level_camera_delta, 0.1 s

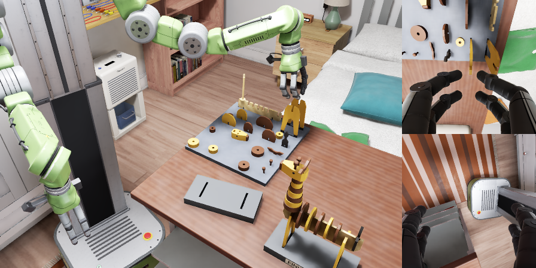R -384 766 623, -14 97 18, -61 -23 76, 126, tips 18 -74 147, 18 74 147, -18 74 147, -18 -74 147. L 310 654 1051, 19 97 -14, 59 0 81, 22, tips 18 19 147, 18 -19 146, -18 -19 146, -18 19 146. Base. Camera 855, -2 62 79, 100 3 0

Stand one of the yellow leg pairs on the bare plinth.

R499500500t500500500i500500500m500500500r500500501 L500506500503500504501t500500500i500500500m500500500r500500500 B500500500
